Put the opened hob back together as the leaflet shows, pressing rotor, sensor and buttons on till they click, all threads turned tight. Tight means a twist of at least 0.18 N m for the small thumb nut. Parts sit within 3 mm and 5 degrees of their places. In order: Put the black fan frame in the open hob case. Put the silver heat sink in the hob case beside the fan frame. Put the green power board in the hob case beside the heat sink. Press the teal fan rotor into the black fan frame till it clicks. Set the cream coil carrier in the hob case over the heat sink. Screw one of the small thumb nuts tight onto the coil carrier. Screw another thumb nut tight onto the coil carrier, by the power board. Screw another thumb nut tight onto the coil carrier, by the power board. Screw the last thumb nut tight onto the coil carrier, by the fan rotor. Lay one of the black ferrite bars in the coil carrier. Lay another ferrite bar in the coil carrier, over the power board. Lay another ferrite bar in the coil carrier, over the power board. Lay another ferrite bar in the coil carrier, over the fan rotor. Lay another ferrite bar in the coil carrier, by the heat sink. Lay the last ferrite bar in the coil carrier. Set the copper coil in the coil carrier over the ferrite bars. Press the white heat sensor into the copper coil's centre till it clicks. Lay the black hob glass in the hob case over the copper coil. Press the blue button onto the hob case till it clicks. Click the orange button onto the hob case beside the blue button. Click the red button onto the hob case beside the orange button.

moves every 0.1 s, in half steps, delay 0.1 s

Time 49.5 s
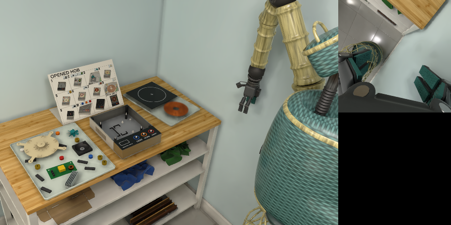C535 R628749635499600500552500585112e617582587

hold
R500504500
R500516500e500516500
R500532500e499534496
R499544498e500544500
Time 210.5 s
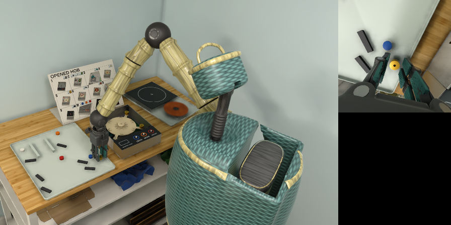C535 R435799572500600500572500569035e498643600

hold
hold
hold
R500500500500500500496
hold
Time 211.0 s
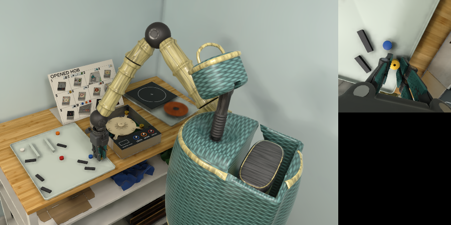C535 R435800572500600500572500569021e498643600

hold
R502478501500498500500
R502456504500492500500e534480516
R507438516500470500500e556482542
R515436531500446500500e572492564
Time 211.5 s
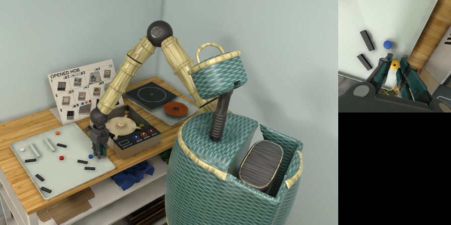C535 R435797573500600500571500570021e501641602

R522448545500424500500e580508578
R526464553500412500500e579526583
R526474553500406500500e575534579
R524476552501406498500e571536571
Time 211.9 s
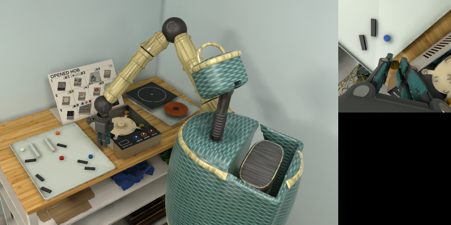C535 R440783582499600500524500597021e518642618

R526478553501406498500e570534562
R524478555500404500500e572534558
R526480553500406500500e568534552
R524484549500410500500e562534544
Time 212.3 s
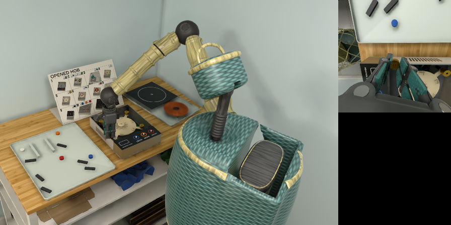C535 R445779593500600500462500593021e535650633

R521498544500422500500e548532536
R516510534502438501500e532530527
R510524519502460501500e514524517
R504530508500482500500e496518507
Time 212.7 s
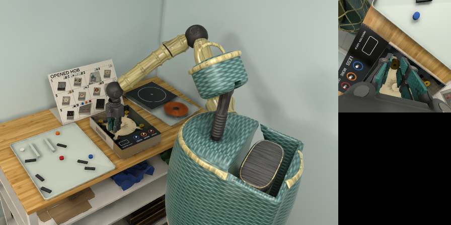C535 R450777603500600500415500552021e546657641

R500528500501494498500e489514504
R498520499e490508502
Re494502500
R501500498
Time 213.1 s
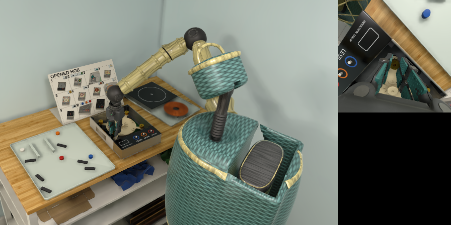C535 R451783605500600501408499540021e544661642

hold
hold
hold
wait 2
R500512500499500502500
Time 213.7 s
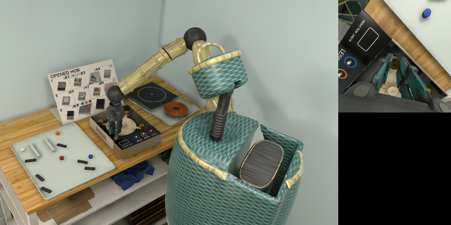C535 R451784605500600501408499540021e544660642

R502524501
R502526501
R500518500
R500510497
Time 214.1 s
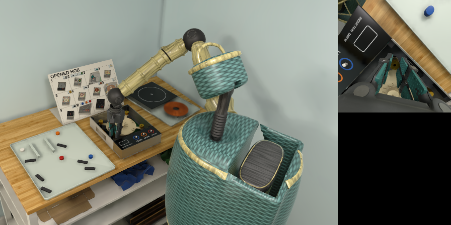C535 R451788606499600500408499540021e543662643

hold
hold
R500502500498524499500
R500502500498550499500e494494495
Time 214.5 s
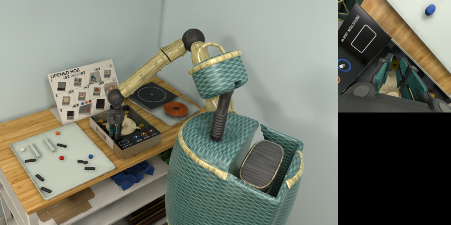C535 R451789606499600501408499540021e543662643

R500502500498576499500
R500502500500594500500e484476481
R500502500501602498500
R500502500501606498500e478468473
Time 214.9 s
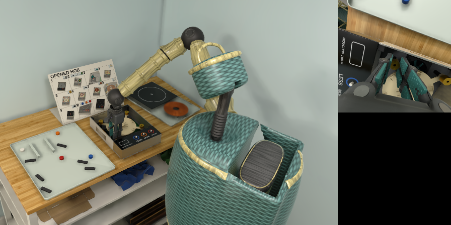C535 R451789606499600500442500581021e541659640

R500502500501608498500
R500502500500606500500e473464467
R500502500501606498500
R500502500501608498500e468462460
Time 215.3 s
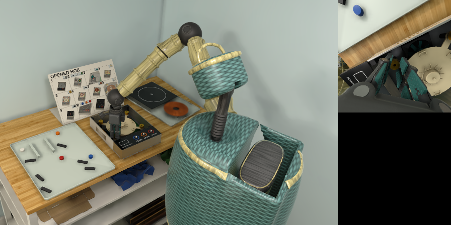C535 R451789606499600500518500598021e536651634

R500502500501608498500
R500502500501610498500
R500502500501612498500e458456441
R500500500501612498500
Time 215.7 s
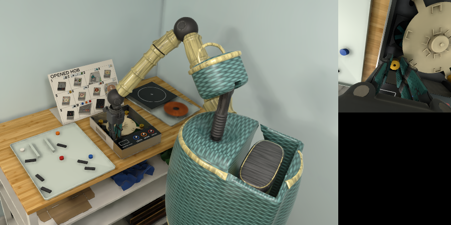C535 R451789605499600500585501553021e529642624

R500500500501614498500e453460434
R500500500501612498500
R500500500501612498500e450466426
R500500500501612498500e451470427
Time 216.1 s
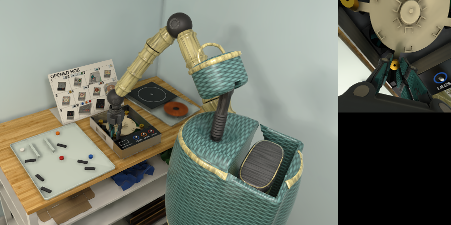C535 R451789605500600500598500481021e520633611

R500500503503612497500e451476427
R500500503503612497500
R500500503503598500500
R500500503503576500500e452486420
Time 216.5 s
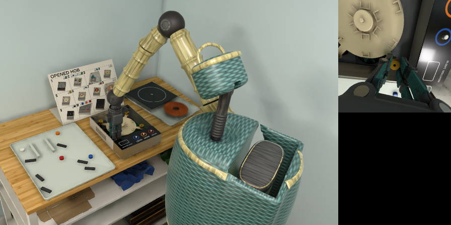C535 R451789605500600499540499409021e510628596

R500500503501548498510e459490431
R499500502503520500509
hold
hold
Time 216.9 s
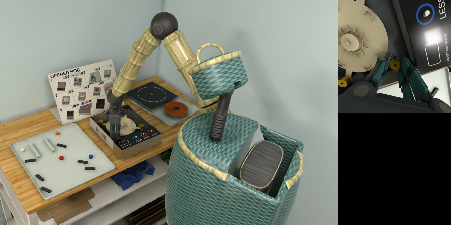C535 R451789606500600499502499400029e503626584

R501498498501486498500
R500498497501466498500e498500499
R498500499500438500500
R500502500500412500500
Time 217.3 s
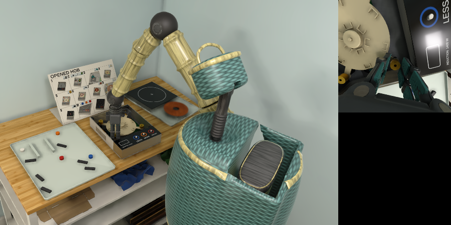C535 R451789606500600500509500400030e503626583

R502502501498396499500
R501502498498394499500
R500500500499394502500e543516567
R500500497499392502500
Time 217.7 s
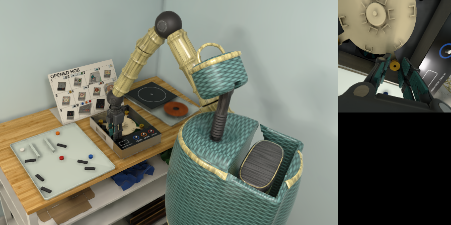C535 R451790606501600500577500436030e508628594

R501502498500394500500e544526572
R500502500500394500500
R500502500499394502500
R498500499499392502500e544538569
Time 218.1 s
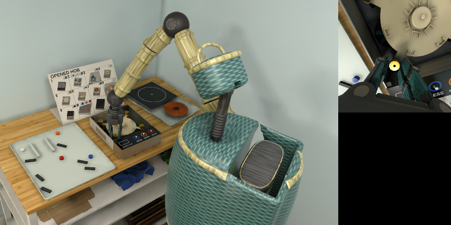C535 R451790606500600501599500513030e518633609

R501500498500392500500
R501502498500392500500e541544560
R500502497500394500500
R500502500500392500500e536546554
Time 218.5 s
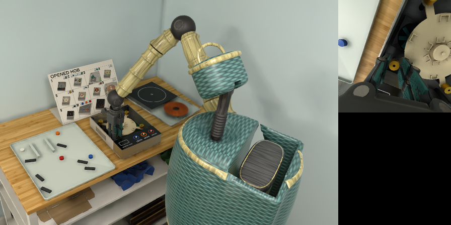C535 R451790606500600501566500575030e528641623

R500500500500394500500
R500502500500394500500e532544543
R500502497500392500500
R501500498497392500500e527542536
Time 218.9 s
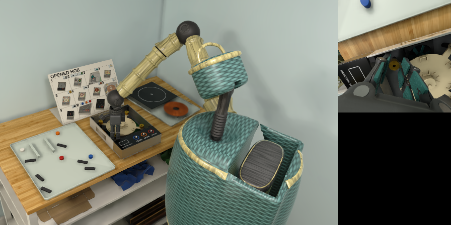C535 R451790606500600501490499600030e535651633

R500500500497394500500
R500502500500396500500e519536527
R500502497502396501500
R500500497499396502500e514532520
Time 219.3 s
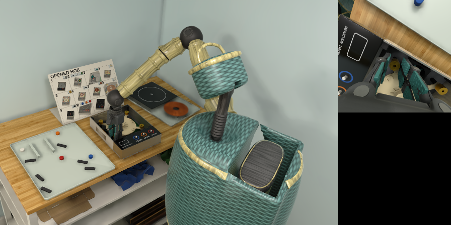C535 R451790606500600499421500561030e540659640

R500500497499398502500
R500500500499398502500e514528517
R500502500500398500500e511532517
R498500499500398500500
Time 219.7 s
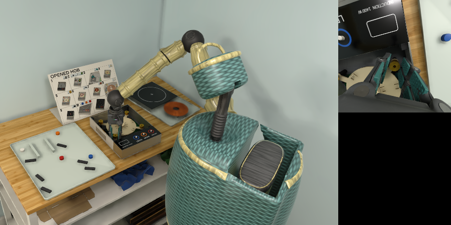C535 R451790606500600499403500477030e543665644

R500500500500402500500e511518512
R501500498500420500500
R501500498500442500488
R498500499499472502500
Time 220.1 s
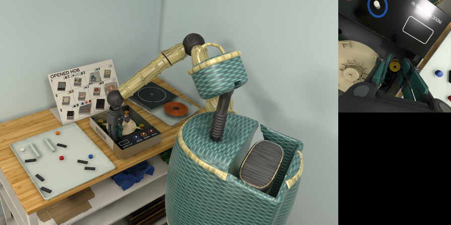C535 R451791606501600500436500423030e544670647

hold
R500500500500500500500
hold
R500500500500500500496
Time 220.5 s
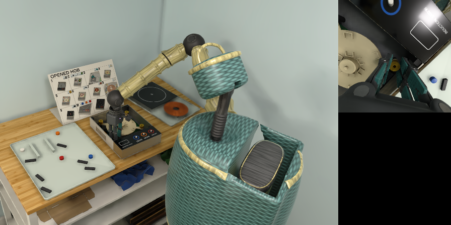C535 R451791606500600500452500412022e545670647

hold
hold
R500500500500522500500e500502500
R500500500500550500500
R500500500501574498500e491488492
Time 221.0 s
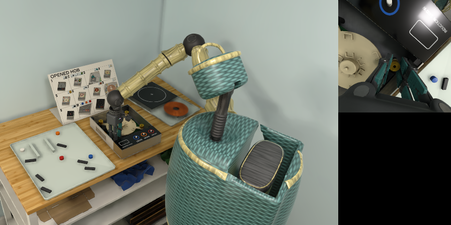C535 R451791606500600500450500413022e545671647

R498500499501594498500
R498500499501602498500e489478488
R500500500501602498500
R500500500501602498500e487474484
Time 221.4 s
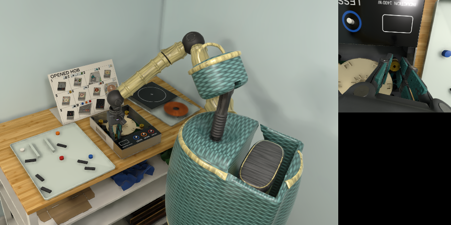C535 R451791606500600499409500458022e543667645

R500500500501602498500
R500500500501602498500e484472481
R500500500501602498500
R500500500501602498500e481468476
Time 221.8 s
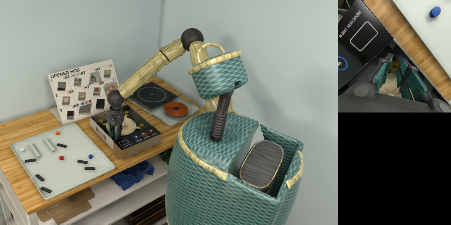C535 R451791606499600499410500543022e541661641

R500500500501604498500
R500500500501604498500e475466471
R500500500501606498500
R500500500501606498500e471462463
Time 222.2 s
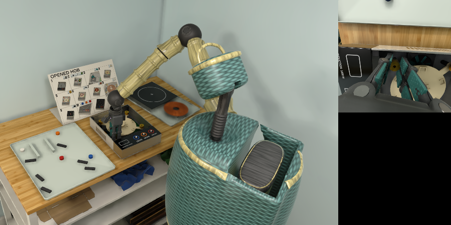C535 R451791606499600500457500590022e536654636

R500500500501608498500
R500500500501608498500e466458453
R500500500501608498500
R500500500501608498500e458458444
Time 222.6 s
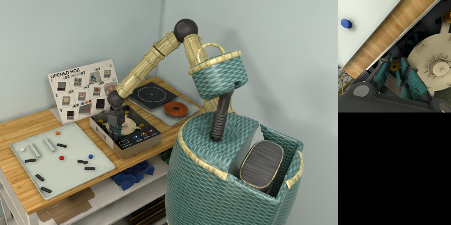C535 R451791606499600500536500593022e530645627

R500500500501608498500
R500500500501608498500e455460436
R500498500501608498500
R500498500501606498500e454468430
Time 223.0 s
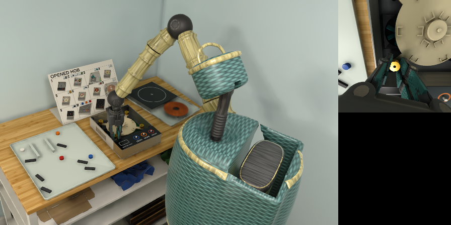C535 R451791605499600500596501526022e521636614

R500498500503606497500
R499498502503608497500e454476430
R499498502501608498500
R500498503501608498500
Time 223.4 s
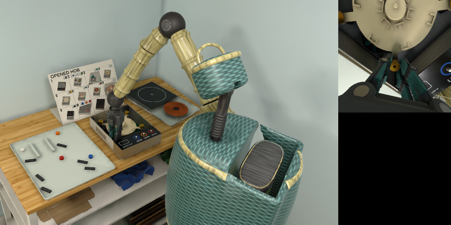C535 R451791605500600500585500447022e511630600

R500498503501606498500e459486434
R499498502504594498500
R499498502503574500500
R499498502501546498510e475496458
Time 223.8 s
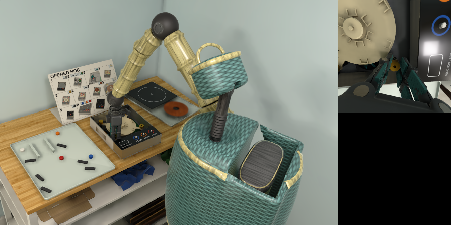C535 R451791605500600499531499405022e503627586

R500498503501520498508
hold
hold
R500500497500484500500
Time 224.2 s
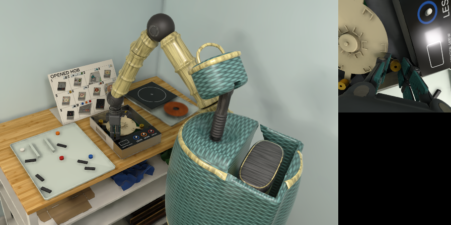C535 R451791606501600500501500400030e500627581

R500500497500462500500
R500500500500434500500
R500500500499408502500e531504553
R500500500499392502500e541508566
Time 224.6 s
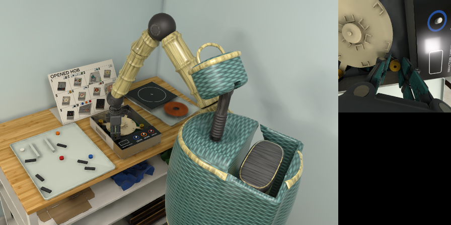C535 R451791606501600500529500404030e502627584

R500500500500386500500
R501500498500386500500e543518567
R500500497500386500500
R501500498498388499500e546528573
